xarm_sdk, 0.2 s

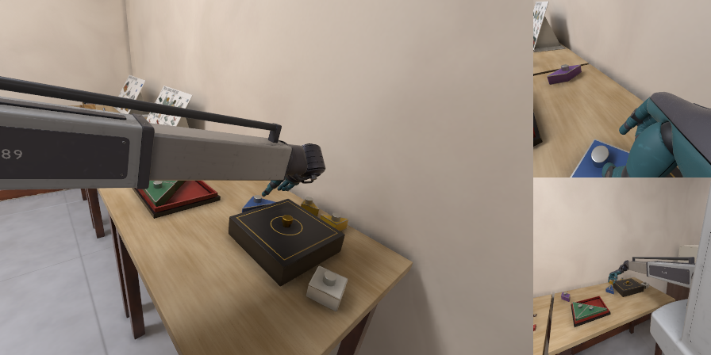R 766 238 89, -39 40 -83, 71 70 1, 24, tips 15 18 122, 15 77 123, 6 36 87, -8 31 78, -18 32 70. Base. Camera 376 -388 448, 48 78 -40, 87 -48 11
arm.set_servo_cartesian([766.3, 237.6, 89.1, 179.6, -33.8, 134.8])
arm.set_gripper_position(216)
arm.move_thumb(14.8, 17.8, 122.1)
arm.move_index(15.3, 76.7, 122.8)
arm.move_middle(6.2, 36.2, 86.6)
arm.move_ring(-8.3, 31.5, 78.1)
arm.move_little(-18.3, 32.3, 70.4)
base.move(0.0, 0.0, 0.0)

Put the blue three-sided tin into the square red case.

arm.set_servo_cartesian([761.8, 241.5, 86.8, 179.6, -33.8, 134.7])
arm.set_gripper_position(214)
arm.move_thumb(14.9, 17.5, 122.1)
arm.move_index(15.2, 76.6, 122.8)
arm.move_middle(6.2, 36.6, 86.1)
arm.move_ring(-8.3, 30.5, 77.3)
arm.move_little(-18.1, 32.5, 70.9)
base.move(0.2, 0.0, 0.0)
